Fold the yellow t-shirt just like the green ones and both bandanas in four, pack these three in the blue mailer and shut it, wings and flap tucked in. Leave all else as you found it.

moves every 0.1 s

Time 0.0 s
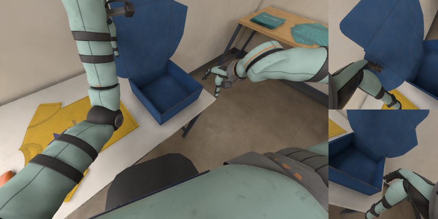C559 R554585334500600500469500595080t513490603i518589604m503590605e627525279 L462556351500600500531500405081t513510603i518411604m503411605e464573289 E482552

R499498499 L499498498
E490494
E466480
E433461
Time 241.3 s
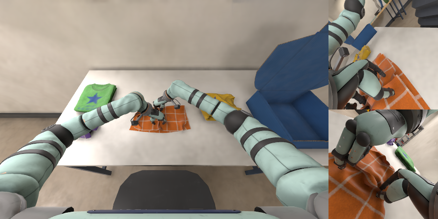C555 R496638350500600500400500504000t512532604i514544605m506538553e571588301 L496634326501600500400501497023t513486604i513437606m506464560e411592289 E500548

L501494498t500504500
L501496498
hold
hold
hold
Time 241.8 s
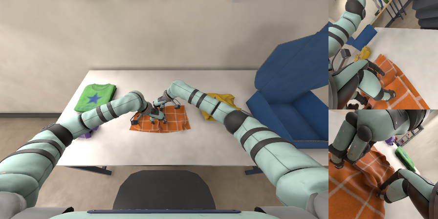C555 R495638350500600500400500504000t512532604i514544605m506538553e571588301 L496633325501600500400501497030t513490604i513432605m506463563e410591289 E500548

L501499495
L501500490
L500501488
L500501488
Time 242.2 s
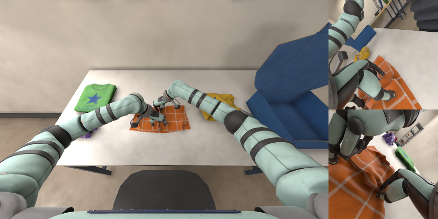C555 R495638350500600500400500504000t512532604i514544605m506538553e571588301 L496633322501600500400501497030t513490604i513432605m506463563e409592288 E500548

L501501488
L501501489
L500500493
hold
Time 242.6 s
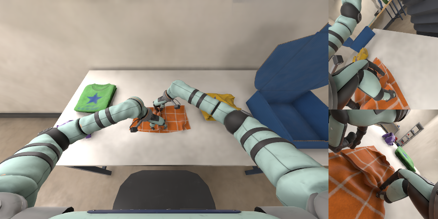C555 R496638350500600500400500504000t512532604i514544605m506538553e571588301 L496634318501600500400501497030t513490604i513432605m506463563e408593286 E500548

hold
hold
hold
L501499499
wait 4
L500502497500502500500
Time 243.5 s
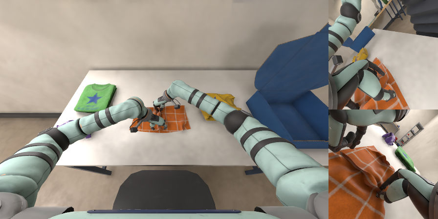C555 R495638350500600500400500504000t512532604i514544605m506538553e571588301 L496634318501600500400501497030t513490604i513432605m506463563e408593286 E500548

L500504495500504500500
L500505495500504500500
L501506496500504500500
L501506498
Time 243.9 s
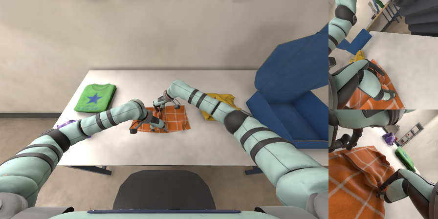C555 R496638350500600500400500504000t512532604i514544605m506538553e571588301 L496637316502600500400502503030t513490604i513432605m506463563e409594285 E500548

L500506499
hold
L500501500
L500501500
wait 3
